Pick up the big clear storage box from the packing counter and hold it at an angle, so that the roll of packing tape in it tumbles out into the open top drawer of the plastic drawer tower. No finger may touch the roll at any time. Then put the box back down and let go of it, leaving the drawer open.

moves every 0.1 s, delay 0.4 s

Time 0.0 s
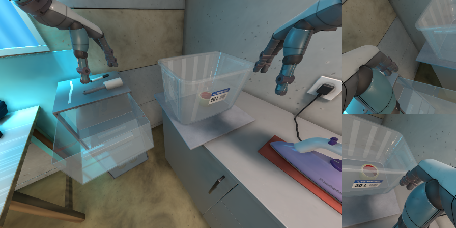C542 R571534327500600500522500598119t521486652i530630654m506630655e656521244 L440534346500600499478499402119t522514652i530370654m506370654e341536282

hold
R498496502501498500500t500503501i500497501m500496500
R496489505503495500500t500507501i500493501m500493500
R495488505503495501500t500510501i500490501m500490500
R497493502502497501500t500511500i500489500m500489500
Rt500510500i500490500m500489500
Rt500510500i500490500m500489500
Rt500511500i500490500m500489500
Rt500511500i500490500m500489500
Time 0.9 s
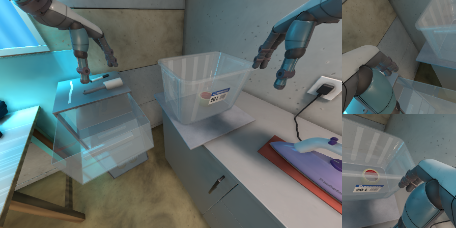C542 R569530329500600503516497599102t522497653i530619655m506620654e656521244 L440534346500600499478499402119t522514652i530370654m506370654e341536282

Rt500512500i500489500m500489500
Rt500499500i500501500m500499500
Rt500508500i500495500m500497500
Rt500499500i500498500m500498500
R499500501500499500500t500504500m500495500
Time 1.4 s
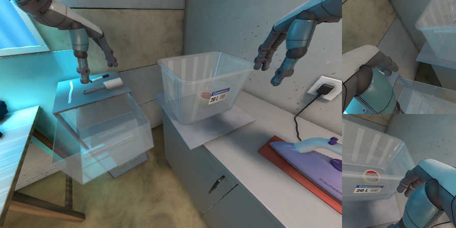C542 R569530329499600503516497599070t521513653i530603655m506603655e656521244 L440534346500600499478499402119t522514652i530370654m506370654e341536282

R495501504501496500500t500499500m500499500e499497500
R491501509502492501500t500511499i500493499m500497499e499495499
R486501513503488501500t500501500i500498500m500498500e499493499
R483500516504485502500t500502500i500498500e500492497
R480500518506483502500e501491495
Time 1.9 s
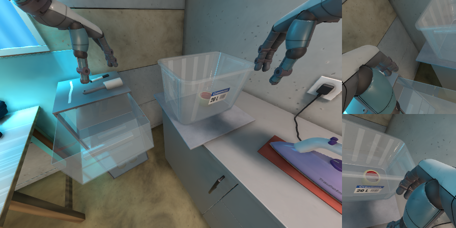C542 R569530329499600503514497599063t521516653i530599655m506599655e656520244 L440534346500600499478499402119t522514652i530370654m506370654e341536282

R480499520508481503500m500499500e501490493
R479497521510480503500e501490493
R481495521511481503500e501490493
R484495519512483503500e501491492
R486494518512485503500e502493492
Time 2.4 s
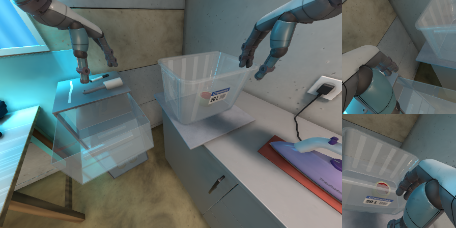C542 R560530338495599511487489599057t521519653i530596655m506597655e655515243 L440534346500600499478499402119t522514652i530370654m506370654e341536282

R489494515511487503500e501495494
R493495513509490503500e501495494
R496496509507494502500e501496495
R498498505504497501500e501498497
hold
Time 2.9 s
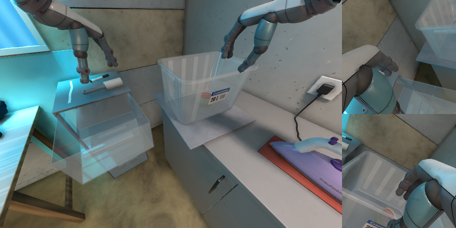C542 R552528347488596525462472588057t521519653i530596655m506596654e655511241 L440534346500600499478499402119t522514652i530370654m506370654e341536282

R500500500
hold
hold
R500513501t500502500i500497500m500498500 L492498495
R499528502t500505500i500495500m500495500 L482496488
R498541503i500495500e503515501 L471493481
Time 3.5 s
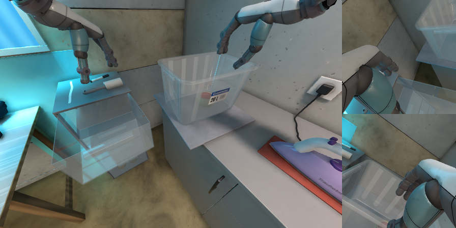C542 R550526351483593532456464583057t521519653i530596655m506596654e656510240 L440534346500600499478499402119t522514652i530370654m506370654e341536282

R498546503t500504500i500494500m500495500e503516501 L465491477
R497549503500499500500t500504500i500494500m500495500e502518503 L459490473
R497548503t500504500i500494500m500495500e502518503 L456490471
R498543503t500504500i500494500m500495500 L454490470
R499536502t500504500i500494500m500495500 L454490471499500501500
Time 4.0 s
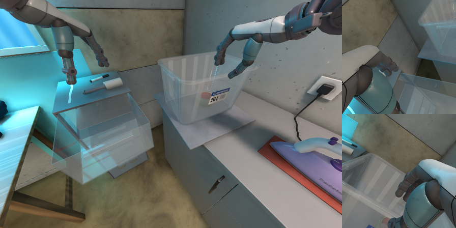C542 R549541352484593531456464583047t522524653i530591655m506591654e657515240 L430532339500600500478500402119t522514652i530370654m506370654e334534269

R499525502t500504500i500494500m500495500 L454488471
R500519501t500504500i500494500m500495500 L454489470
R499510500t500505500i500494500m500495500 L454489470
Rt500505500i500494500m500495500 L454489470e499501441
Rt499505500i500500499m500495500 L454490471
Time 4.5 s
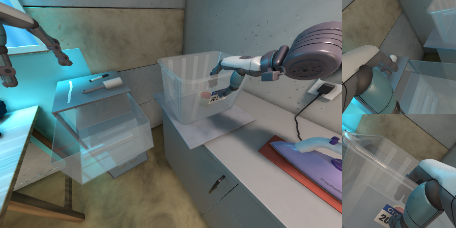C542 R548560353483593531455464582033t522529653i530581655m506583654e657523241 L407526324500600500478500402119t522514652i530370654m506370654e325529235

Rt499505500i500502500m500495500 L454489471
Rt500505500m500495500 L454490471499499501500
R501500500t500505500m500495500 L455489470e506508462
Rt500505500m500495500 L455489471e506510468
Rt500505500m500495500 L455489471
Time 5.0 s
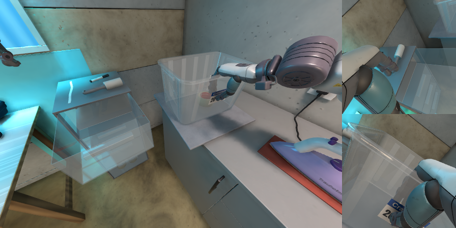C542 R548563353483594531456465582020t521535653i530575654m506577654e657524242 L386522311501600500478500402119t522514652i530370654m506370654e324529210

Rt500505500m500495500 L458490474
Rt500500499m500495500 L464491476
Rt500506498i500495499m500499499 L472493482499500501500
Rt502516494i500488496m500497497 L479495487e502504494
Rt503526491i500483494m500495496 L489497494e500503500
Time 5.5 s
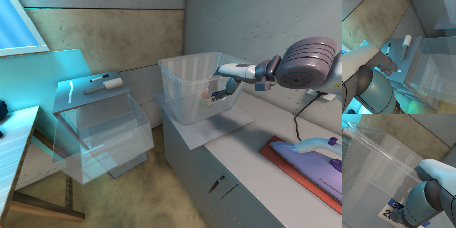C542 R548564353483594531455465582011t521542654i530578655m506569655e658524242 L363517296501600500479500402119t522514652i530370654m506370654e327533190

Rt503528490i500486495m500494497 L496499498
Rt503526490i500494498
Rt503526490m501495498
hold
Rm501494497
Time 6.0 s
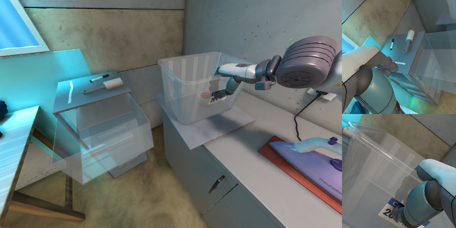C542 R548564353484594530455466583000t522545652i530566651m506564652e657524242 L351514289500600500478500402119t522514652i530370654m506370654e329535183

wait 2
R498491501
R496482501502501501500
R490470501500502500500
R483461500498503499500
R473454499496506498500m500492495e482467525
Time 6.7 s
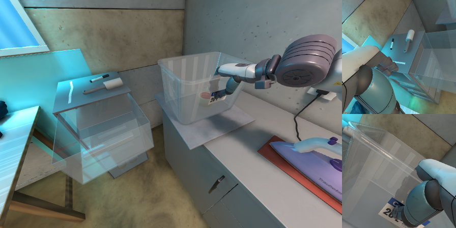C542 R548564353484594530455467583000t522547652i530566652m507565653e657524242 L351514289500600499478499402119t522514652i530370654m506370654e329535183

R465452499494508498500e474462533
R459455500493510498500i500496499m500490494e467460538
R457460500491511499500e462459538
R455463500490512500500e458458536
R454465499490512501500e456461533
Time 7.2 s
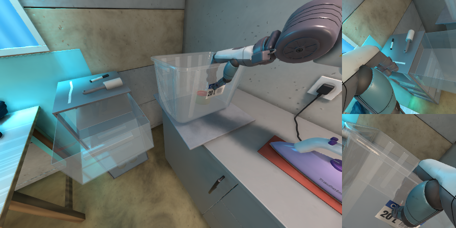C542 R540548353489597521460476589000t522547653i530566651m507566654e649510254 L351514289500600499478499402119t522514652i530370654m506370654e329535183

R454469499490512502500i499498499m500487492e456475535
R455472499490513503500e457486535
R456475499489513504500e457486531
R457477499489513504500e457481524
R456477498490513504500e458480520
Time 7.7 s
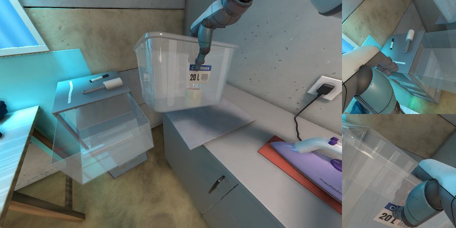C542 R520532353493600502476496597000t521547652i530566652m506568654e631493270 L351514289500600499478499402119t522514652i530370654m506370654e329535183

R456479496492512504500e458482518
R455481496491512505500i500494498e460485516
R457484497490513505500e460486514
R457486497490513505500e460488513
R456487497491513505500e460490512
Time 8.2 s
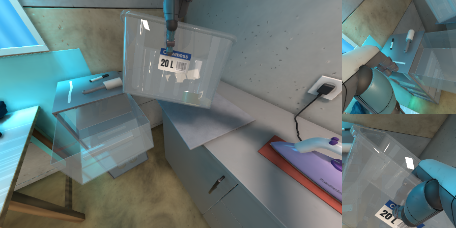C542 R495520351483596479501522598000t521548652i529569652m505565653e604484288 L351514289500600499478499402119t522514652i530370654m506370654e329535183

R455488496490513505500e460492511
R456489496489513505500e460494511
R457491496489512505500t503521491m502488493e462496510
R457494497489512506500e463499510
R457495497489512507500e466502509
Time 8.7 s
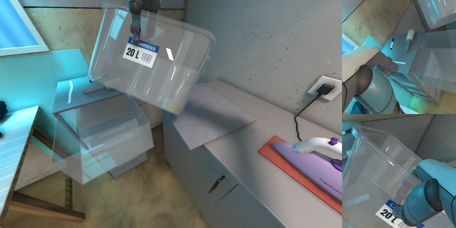C542 R471513349467588465519542589000t521549652i529569652m504566653e584479295 L351514289500600499478499402119t522514652i530370654m506370654e329535183

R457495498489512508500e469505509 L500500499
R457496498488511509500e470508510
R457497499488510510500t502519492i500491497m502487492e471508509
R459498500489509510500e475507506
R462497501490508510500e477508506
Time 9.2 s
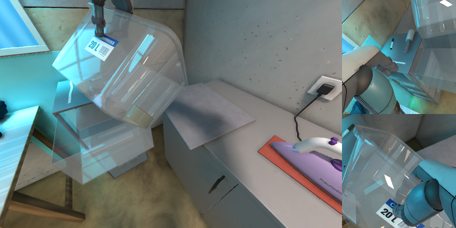C542 R450510348451576457530561574000t522551651i529570653m504566653e569480300 L351514289500600499478499402119t522514652i530370654m506370654e329535183

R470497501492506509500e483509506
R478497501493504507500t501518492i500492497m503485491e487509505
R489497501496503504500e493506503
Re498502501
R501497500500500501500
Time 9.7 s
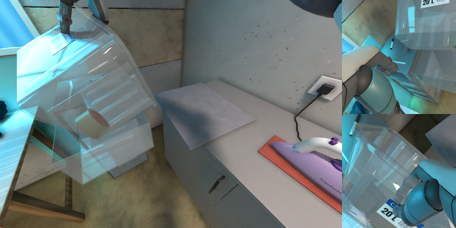C542 R426509348431555454528580553000t521551651i529570653m504567653e553485305 L351514288500600499478499402119t522514652i530370654m506370654e329535183

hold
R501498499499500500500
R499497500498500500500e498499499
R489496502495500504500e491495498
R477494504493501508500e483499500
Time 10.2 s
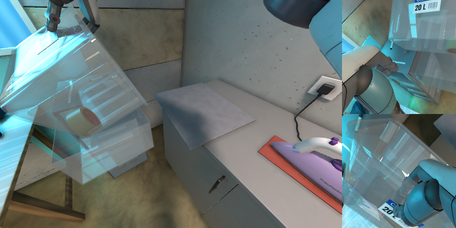C542 R421508348427549453525584549000t521551651i529570653m504567653e551487306 L351514288500600499478499402119t522514652i530370654m506370654e329535183

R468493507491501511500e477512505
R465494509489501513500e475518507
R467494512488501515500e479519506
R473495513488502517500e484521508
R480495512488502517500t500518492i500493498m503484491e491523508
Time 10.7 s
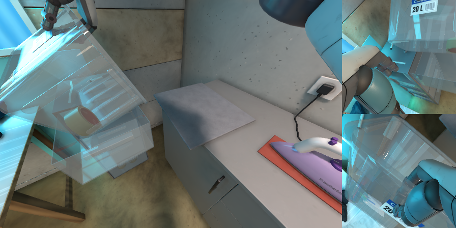C542 R416507349424543451521587544000t521551651i529570653m504566652e548486306 L351514289500600499478499402119t522514652i530370654m506370654e329535183

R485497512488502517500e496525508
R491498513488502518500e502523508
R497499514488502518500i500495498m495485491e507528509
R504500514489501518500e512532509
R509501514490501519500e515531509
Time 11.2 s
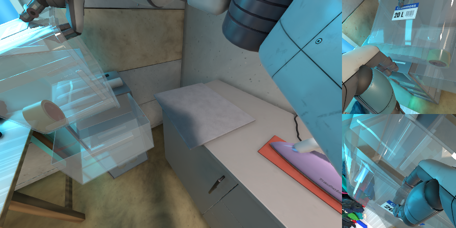C542 R399504355416509447495597524000t522550651i529569653m509567653e537499310 L351514288500600499478499402119t522514652i530370654m506370654e329535183

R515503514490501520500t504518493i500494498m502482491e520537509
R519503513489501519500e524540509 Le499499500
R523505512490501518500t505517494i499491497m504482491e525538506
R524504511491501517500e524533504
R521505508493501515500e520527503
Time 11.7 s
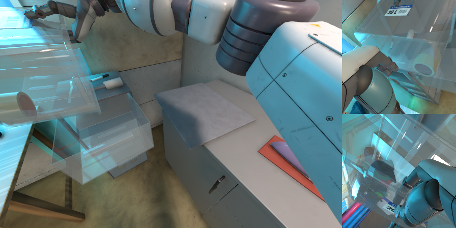C542 R399503362416479449470595510000t518551651i530570653m503569652e540509313 L351514288500600499478499402119t522514652i530370654m506370654e329535183

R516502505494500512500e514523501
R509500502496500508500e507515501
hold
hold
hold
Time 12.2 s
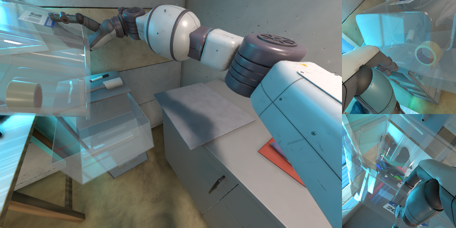C542 R410505368425451456445584499000t518551651i529570653m502567652e551524316 L351514288500600499478499402119t522514652i530370654m506370654e329535183

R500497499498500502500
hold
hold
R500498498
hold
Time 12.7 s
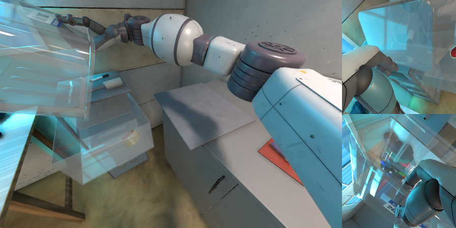C542 R412506369428446457441581497000t518551651i529571653m502567652e553527316 L351514288500600499478499402119t522514652i530370654m506370654e329535183

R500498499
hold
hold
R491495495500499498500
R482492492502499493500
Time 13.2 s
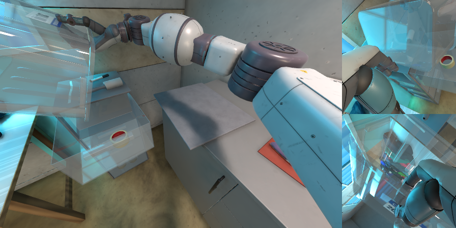C542 R412506369427446457442581497000t518551651i529571653m502567652e554526316 L351514288500600499478499402119t522514652i530370654m506370654e329535183

R474489487505499488500
R473490484506499485500
R477491484507499484500
R482492485508499484500
R489493485508499484500
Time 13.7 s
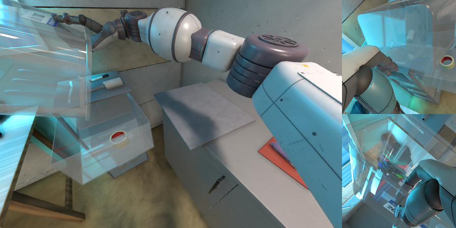C542 R408505368424454455449586500000t519551651i529571653m502566652e548518315 L351514288500600499478499402119t522514652i530370654m506370654e329535183

R495494484509499483500
R501496484509499483500e493469487
R507497485510499484500t506517493e498475490
R515498486510499484500e505478491
R521499487511499484500e510477490
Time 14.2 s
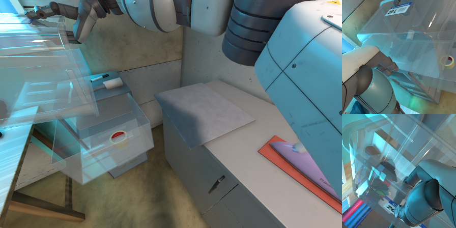C542 R398503360415487448477596513000t519551651i529571653m502566652e538496309 L351514288500600499478499402119t522514652i530370654m506370654e329535183

R528501487511499484500e516482492
R534502486512498483500e520486494
R542503488512498483500e527484492
R547503490512497484500e529485492
R550501493512495485500e529486491
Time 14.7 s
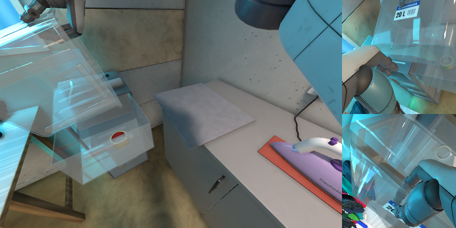C542 R403505353417519448503595530000t519550651i529570653m502566652e539485305 L351514289500600499478499402119t522514652i530370654m506370654e329535183

R550499495513492486500e528491493
R549498497513490487500e527494494
R549499499513489487500e527495494
R549499501513488488500e528502497
R549499502513487489500e530503496
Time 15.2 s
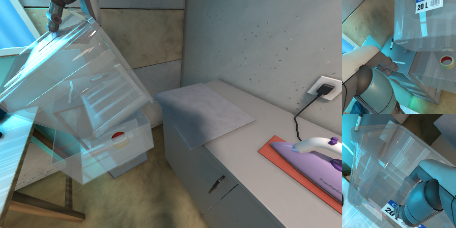C542 R424509348429552453527582550000t519551651i529571653m503565652e553478301 L351514288500600499478499402119t522514652i530370654m506370654e329535183

R549501502513486491500e533501493
R549501503514486492500e536497489
R549503503514486492500e539498487
R549505503514485492500e540509491
R548507503514485493500e540518495
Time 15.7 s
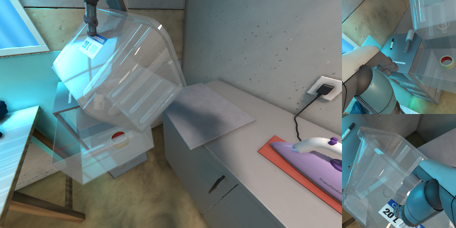C542 R452510348452577458530559575000t520551651i529571653m503565652e573477298 L351514288500600499478499402119t522514652i530370654m506370654e329535183

R548509504514486493500
R548509504515486493500
R548511503516486492500
R548513501516486492500
R548515501516486493500e547516477
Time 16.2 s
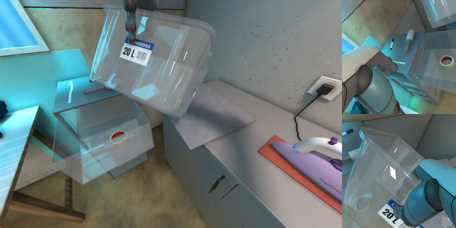C542 R476514350470589467516539591000t520550651i529571653m503565652e590481294 L351514288500600499478500402119t522514652i530370654m506370654e329535183

R549518502516486494500e549520474
R549520501517487495500e551524470
R549522500518487496500e552528466
R548524499518487497500t502519493m504487492e553533462
R547526499518487499500e551536458
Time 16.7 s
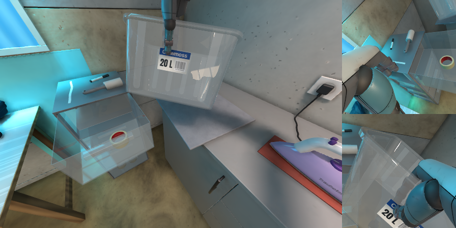C542 R501522352487598485495514599000t521549651i529570653m503564652e612489286 L351514288500600499478500402119t522514652i530370654m506370654e329535183

R545528499517488500500e547540457
R538525499514490501500e539536460
R529520499511493501500e529529467
R515511499508496501500e516518480
Re507508491
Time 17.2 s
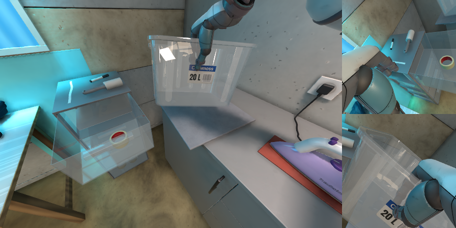C542 R526536353493599510472488595000t521548652i529569653m503563652e638505268 L351514288500600499478499402119t522514652i530370654m506370654e329535183

hold
R500496500504500501500t502522492i500496499
R501497499
hold
hold
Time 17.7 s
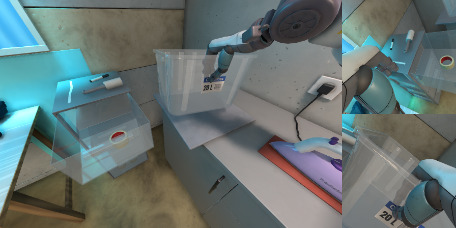C542 R538545353490597522461476589000t521547652i529568652m503564652e649516256 L351514288500600499478499402119t522514652i530370654m506370654e329535183

R499496499504501501500
R505502499506500501500
R515512498510499500500
R523522498513498499500
R523527497513498499500t501522491
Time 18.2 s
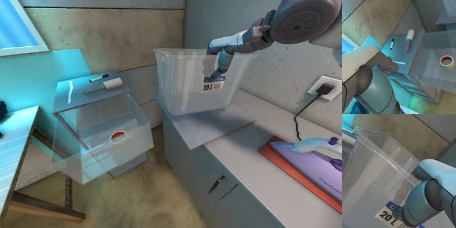C542 R538545353489597522462475589000t521547652i529568652m503564652e649517255 L351514288500600499478499402119t522514652i530370654m506370654e329535183

R518526498511499499500e511518478
R510521498507499500500e508513486 Le500497499
R504514499505499501500
R502508499
R502507499
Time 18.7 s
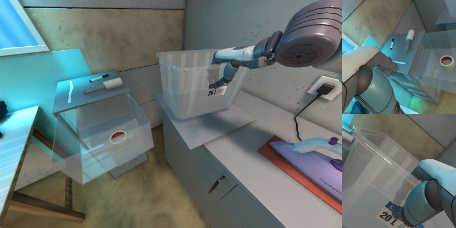C542 R545553353490594533460466585000t521547652i529567652m503564652e655524247 L351514288500600499478499402119t522514652i530370654m506370654e329535183

hold
hold
R500506501499500500500t501516494i500497499m503489493
Rt500506498i500499499m501496498
R500504500t500499500i500501500m500499500
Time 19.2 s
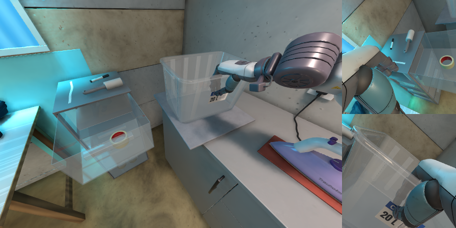C542 R548560353490592537458462583000t520547652i529567652m503564652e657529244 L351514289500600500478500402119t522514652i530370654m506370654e329535183

R501503499m500500499
R502501498t500499500i500501500m500500499
R502499498t500499500i500501500m500501499
R502494497t500497500i500503500m500502500
R501488497t500492500i500509501m500510500
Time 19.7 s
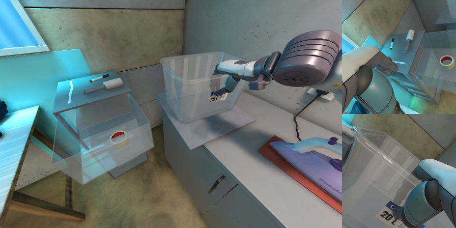C542 R548560353491593536458464583001t520546652i529569652m503566653e657528244 L351514289500600499478499402119t522514652i530370654m506370654e329535183

R501481496t501488501i501516502m502512501
R501477496t501487501i501517502m502518501
R502471496t501488501i501514501m502516502
R502466497t500488500i500511500m501514501e499484497
R502459497t500488500i500511500m501511501e498480498
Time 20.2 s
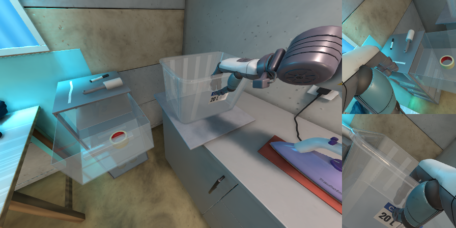C542 R549558352490593536458463583008t520543652i529573653m503570652e657527243 L351514288500600499478499402119t522514652i530370654m506370654e329535183

R501454497t500488500i500511500m501511500e498478498
R501451495t500488500i500512500m501511500
R502452494t500488500i500512500m500511500
R504455492m500509500
R505462490i500504500m500505500
